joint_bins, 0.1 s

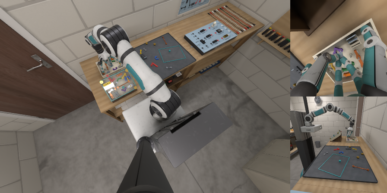R joints -14 59 65 -6 69 16, 677 127 86, -19 -14 -97, 98 0 -19, 0, tips 0 -6 145, 89 -29 145, 6 7 147, -6 7 147, -90 -30 145. Torso joints 765. Base. Camera -8 160 824, 31 -19 -93, -51 -86 0

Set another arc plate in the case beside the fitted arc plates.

124 134 120 129 132 132 4 128 128 128 128 128 128 128 128 128 128 128 128 128 128 128 128 128 128 128
